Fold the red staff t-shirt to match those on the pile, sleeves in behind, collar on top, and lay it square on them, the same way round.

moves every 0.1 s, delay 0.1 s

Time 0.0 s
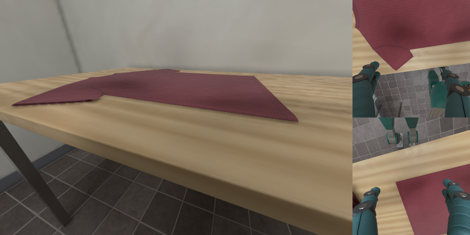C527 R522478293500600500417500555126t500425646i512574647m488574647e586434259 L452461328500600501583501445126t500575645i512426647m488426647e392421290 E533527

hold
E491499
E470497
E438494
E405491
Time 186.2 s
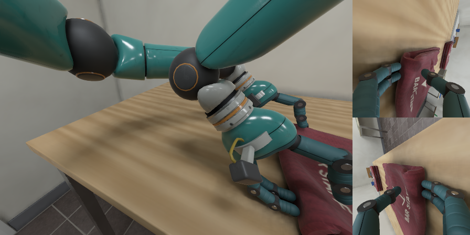C529 R545548274568562460447579531039t500473645i512528646m488528646e555463270 L570548316568562460553421468039t500528645i512472646m488472646e461505312 E526529

R501501500t500517495i500486497m500486497 L501501500t500484495i500513497
R501501500t500491504i500504502m500504502 L501501500t500494499i500507499m500507499
R501501499t500485507i500508504m500508504 L501500499t500502503i500501502m500501502
R501500499t500484506i500509504 L501500499t500505503i500499502m500498502
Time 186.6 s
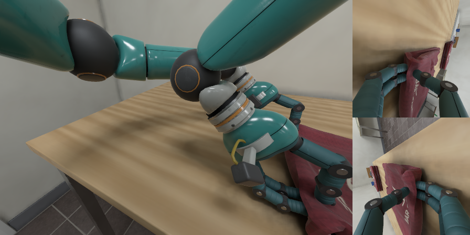C529 R546548274568562460447579531018t500484642i512518645m488519645e555463270 L570548316568562460553421468010t500512641i512485643m488485643e462506311 E526529

R501500500t500495502i500503501m500503501 Lt500504503i500498502m500498502
R501500500t500499500 L501501500i500499501m500499501
Rt500503499i500499499m500499499
Rt500506498i500496499m500496499 Lt500502501i500499501m500499501
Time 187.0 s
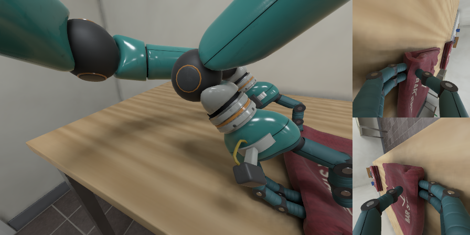C529 R546548274568562460447579531032t500474646i512524647m488524647e556463270 L571548316568562460553421468017t500517644i512483646m488482646e462506311 E526529

Rt500502500i500498500m500498500 Lt500504501i500497501m500497501
Rt500504499i500497500m500497500 Lt500506501i500496501m500496501
Rt500499501i500500501m500500501
Lm500498500
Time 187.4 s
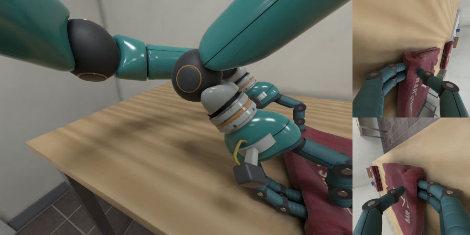C529 R546548274568562460447579531025t500478645i512521646m488521646e556463270 L571548316568562460553421468024t500521645i512480647m488480647e462506311 E526529

Rt500499500 Lt500499500i500501500m500501500
R501500500t500504499i500497499m500497499 L501500500t500495499i500504499m500504499
Rt500503500i500497500m500497500 Lt500497500i500503500m500503500
Rt500506498i500495498m500495498 Lt500495499i500505499m500504499
Rt500513496i500489497m500489497 Lt500488496i500511497m500510497
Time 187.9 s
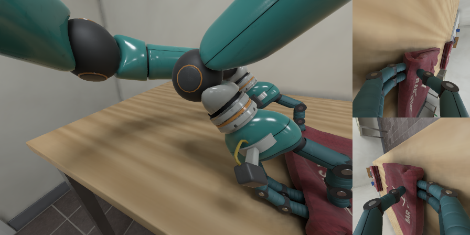C529 R547548274568562460447579531022t500480645i512519646m488519647e556463270 L571548316568562460553421468020t500519645i512482646m488481646e463506311 E526529

Rt500518493i500486495m500485495 Lt500483493i500514495m500514495
Rt500516493i500487495m500487495 L501500499t500486494i500511496m500511496
R501500499t500511495i500490497m500490497 Lt500493497i500507498m500507498
Rt500507498i500494499m500494499 Lt500496499i500503499m500503500
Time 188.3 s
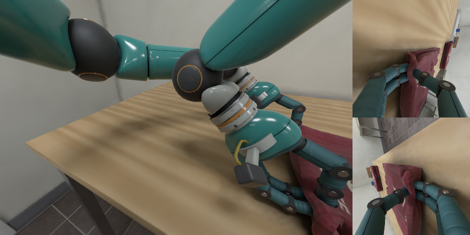C529 R547548273568562460447579531005t500490642i512511644m488511644e556463270 L571548315568562460553421468004t500511642i512489644m488489644e463506311 E526529

Rt500503499i500497500m500497500 Lt500499500i500501500m500501501
Rt500506498i500496499m500496499 Lt500496499i500503499m500502500
Rt500516492i500487495m500488495 Lt500487494i500511496m500510496
Rt500524486i500480491m500481491 Lt500477487i500519491m500518491
Rt500524486m500480491 Lt500476486i500520491m500519491
Rt500524486i500481491 Lt500476486
hold
Rt500525486
Lm500518491
Ri500481491
Rm500480490
Rt500525485
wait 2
R501498500 L501498500
R501496500 L501495500500499500500
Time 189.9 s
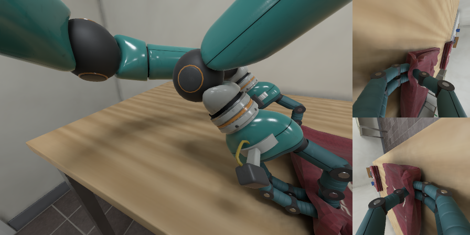C529 R547548273568562460447579531003t500490643i512510645m488510645e556463270 L571548315568562460553421468003t500510643i512490645m488491644e463506311 E526529

R501492499501500500500 L501492499
R501490499 L501490499501499500500
R502487499501499500500 L502486499
R502484499 L502484500501499500500
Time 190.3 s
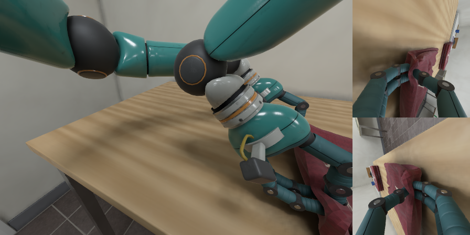C529 R547545273568562461447578532003t500490643i512510645m488510645e558459269 L572544315568562461553421468003t500510643i512490645m488491644e462503312 E526529

R503481498501499500500e503481497 L502481499
R503479498 L502479498501499501500
R503478498501499500500 L503477498
R503478497501499500500 L503478499501499500500
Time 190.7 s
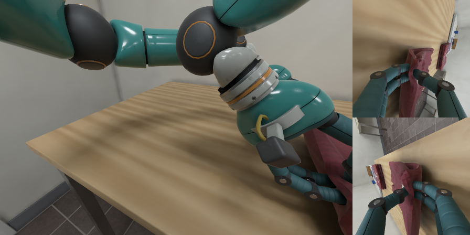C529 R549537272568563463446578532003t500490643i512510645m488510645e560451268 L573536314568563463554422468003t500510643i512490645m488491644e461499315 E526529

R503478497501499500500 L503478499501499500500
R503477498 L502476498502499500500
R503478498501500500500 L502477498501499500500
R503478497e504481493 L503477498500499501500
